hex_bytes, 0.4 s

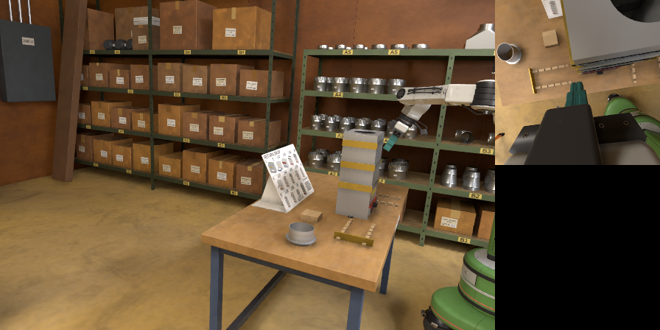R 624 254 1553, -39 90 20, 47 0 89, 0. Base. Camera 604, 1 22 97, 100 -4 0

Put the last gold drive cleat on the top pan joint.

6CD562A1F80C79E7F6C15800800800
